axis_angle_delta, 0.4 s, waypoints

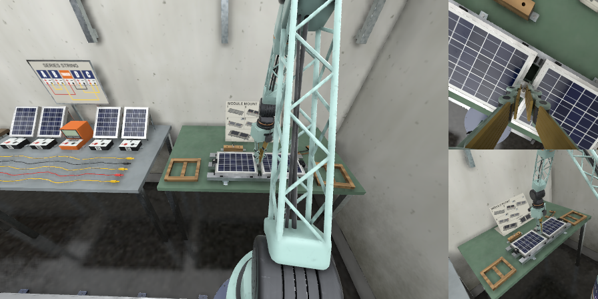R 474 -472 915, 0 0 -100, -34 -94 0, 11. Base. Camera 46 156 1605, 59 -49 -64, -64 -77 0

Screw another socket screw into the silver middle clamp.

position: 0.0 0.0 0.1; rotation: -0.03 0.00 1.00 0.3; gripper: 2.3
base: 0.0 0.0 0.0
